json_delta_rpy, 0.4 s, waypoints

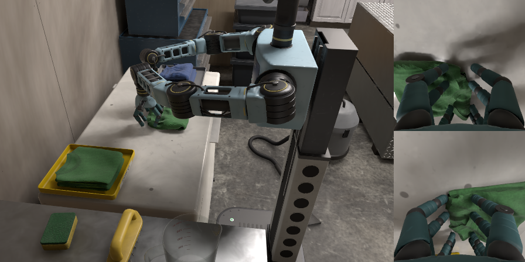R 527 -187 22, -9 20 -98, -100 0 9, 40, tips 19 -28 131, 19 28 131, -19 28 131, -19 -28 131. L 520 -70 27, -6 -3 -100, 100 1 -6, 38, tips 19 28 131, 19 -27 131, -19 -27 131, -19 26 131. Base. Camera 193 983 764, 10 -80 -59, -99 -13 1

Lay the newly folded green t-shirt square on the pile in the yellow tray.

{"right": {"position": {"x": -0.1, "y": 0.1, "z": -2.8}, "rotation": {"roll": 0.1, "pitch": -0.2, "yaw": 0.0}, "grip": 0.37, "thumb": {"thumb_x": 0.0, "thumb_y": -0.3, "thumb_z": 0.1}, "index": {"index_x": 0.0, "index_y": 0.1, "index_z": 0.7}, "middle": {"middle_x": 0.0, "middle_y": 0.3, "middle_z": 0.1}, "ring": {"ring_x": 0.0, "ring_y": -0.4, "ring_z": 0.1}}, "left": {"position": {"x": 0.0, "y": -0.3, "z": -8.2}, "rotation": {"roll": 0.2, "pitch": -0.3, "yaw": -0.2}, "grip": 0.35, "thumb": {"thumb_x": 0.4, "thumb_y": 0.2, "thumb_z": 0.6}, "index": {"index_x": 0.0, "index_y": -1.0, "index_z": 0.0}, "middle": {"middle_x": 0.0, "middle_y": -0.1, "middle_z": 1.0}, "ring": {"ring_x": 0.0, "ring_y": 0.4, "ring_z": 0.1}}, "base": {"forward": 0.0, "left": 0.1, "turn_left": 0.0}}
